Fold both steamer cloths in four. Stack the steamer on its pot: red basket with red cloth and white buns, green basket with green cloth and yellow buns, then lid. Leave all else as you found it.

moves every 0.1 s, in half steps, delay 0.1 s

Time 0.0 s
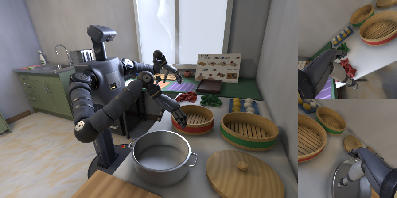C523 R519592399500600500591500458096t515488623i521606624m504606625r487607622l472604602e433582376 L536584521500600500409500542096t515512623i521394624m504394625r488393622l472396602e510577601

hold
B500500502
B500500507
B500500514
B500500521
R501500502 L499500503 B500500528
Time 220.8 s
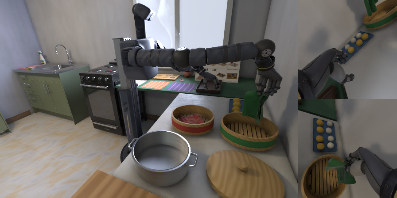C523 R626574417485599493589516542000t515544622i521557625m504556624r487552621l473554609e537528431 L610604521516598487425520563050t515486624i521421625m504420625r487420622l472418610e567579620

hold
hold
hold
hold
hold
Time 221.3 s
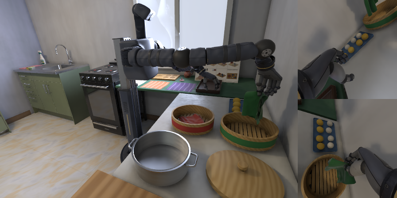C523 R626574417485599493589516542000t515544622i521557625m504556624r487552621l473554609e537528431 L610604521516598487425520563050t515486624i521421625m504420625r487420622l472418610e567579620

hold
hold
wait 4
R500506500501500497500
R500512500
R503520501502500496500
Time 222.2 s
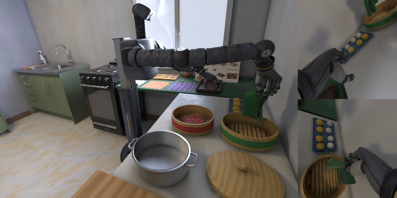C523 R626575417487599493590515542000t515544622i521557625m504556624r487552621l473554609e537529430 L610604521516598487425520563050t515486624i521421625m504420625r487420622l472418610e567579620

R505526501503500493500
R508532502503500493500
R510534505503500493500
R515534509503500493500
R518532510
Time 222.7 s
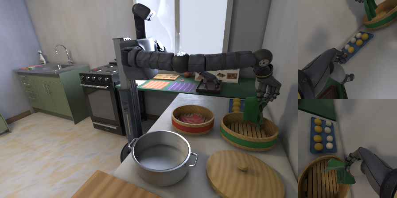C523 R628584418492600496590509542000t515544622i521557625m504556624r487552621l473554609e536534430 L610604521516598487425520563050t515486624i521421625m504420625r487420622l472418610e567579620

R517534508502498496500
R513534506
R505536501
R500536500
R490534495498502501500
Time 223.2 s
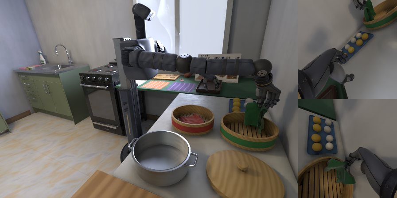C523 R631593420494600497590507543000t515544622i521557625m504556624r487552621l473554609e541537438 L610604521516598487425520563050t515486624i521421625m504420625r487420622l472418610e567579620

R482530490
R473524486498500504500
R470516486499500505500
R467510485499500505500e469502460
R466508486497500507500
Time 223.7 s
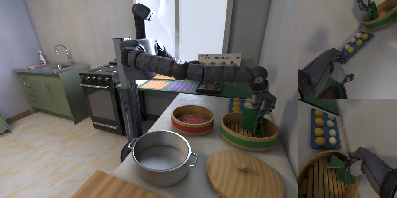C523 R624599416490599495590511542000t515544622i521557625m504556624r487552621l473554609e533542428 L610604521515598487425520563050t515486624i521421625m504420625r487420622l472418610e567579620

R465506484497500507500
R465510484497500507500
R467512485499500505500
R470514486499500505500
R470516486499500505500
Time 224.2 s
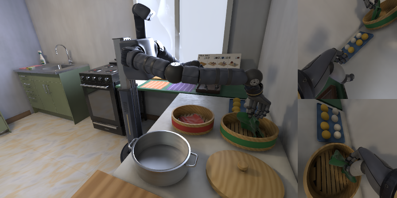C523 R615602412485599493589517542000t515544622i521557625m504556624r487552621l473554609e526543420 L610604521516598487425520563050t515486624i521421625m504420625r487420622l472418610e567579620

R471518487499500505500
R474520488498500504500
R477518489498500504500
R484514493
R488510496
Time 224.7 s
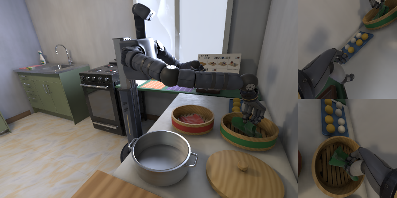C523 R609606409482598491589521541000t515544622i521557625m504556624r487552621l473554609e521545417 L610604521516598487425520563050t515486624i521421625m504420625r487420622l472418610e567579620

R495506499
hold
hold
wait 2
R496502498
R493506497
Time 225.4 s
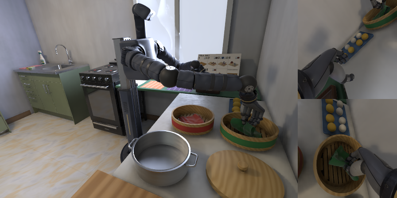C523 R608607409481598491589520541000t515544622i521557625m504556624r487552621l473554609e520545416 L610604521516598487425520563050t515486624i521421625m504420625r487420622l472418610e567579620

R490512495
R487516494
R484522493501498497500
R483526492502498496500
R483526492502500496500
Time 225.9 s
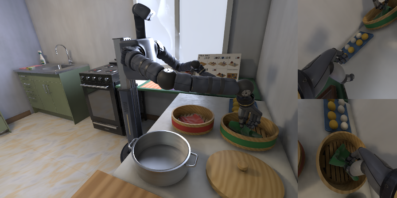C523 R605612407483598492589519542000t515544622i521557625m504556624r487552621l473554609e516548414 L610604521516598487425520563050t515486624i521421625m504420625r487420622l472418610e567579620

R484526493502500496500
R485528495503500493500
R487528494503500493500
R490526495503500493500
R495524499503500493500
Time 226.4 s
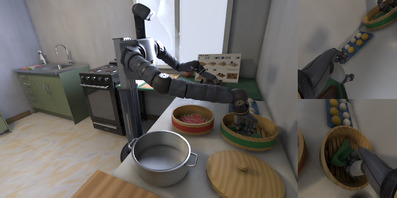C523 R601619405488599494589513543000t515544622i521557625m504556624r487552621l473554609e511553412 L610604521516598487425520563050t515486624i521421625m504420625r487420622l472418610e567579620

R497518499
R500514500501500497500
hold
hold
hold
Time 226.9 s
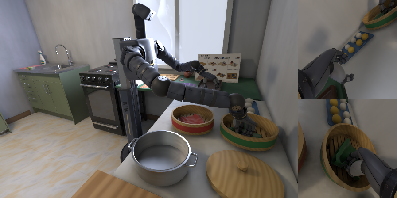C523 R601622405491599495590511543000t515544622i521557625m504556624r487552621l473554609e510555412 L610604521516598487425520563050t515486624i521421625m504420625r487420622l472418610e567579620

hold
Rt501504498i500495498m500500499r500502501l499502500
R498502501t501495501i500501499m500503500r500507501l500506500
R498502501503500501500t500489502i500504500m500505501r500508500l501507500
Rt500482503i500511501m500511502r501508499l500512500
R500496500t500486502i500508501m500505501r500506500l500507500
R503486501t500488501i500515501m500512501r500509500l500509500
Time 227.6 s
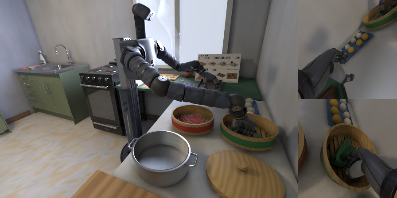C523 R601622406490599496590510543020t515529625i521564625m504564625r488562621l473566609e510555412 L610603521516598487425520563050t515486624i521421625m504420625r487420622l472418610e567579620

R505472501t500498500i500508500m500505500r500505500l500504500e500480493
R509454504t500496500i500507500m500506500r500507500l500507500
R510440505499500498500i500501500
R513438506501500495500i500499500
R516442507505498492500
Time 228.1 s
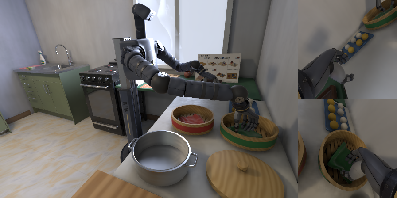C523 R603610407492600496590509543034t515523625i521573625m504571626r488571622l473574609e510549410 L610604521516598487425520563050t515486624i521421625m504420625r487420622l472418610e567579620

R516450507505496492500
R514458508504496491500
R510468505504498491500
R507478503503498493500
R504488502
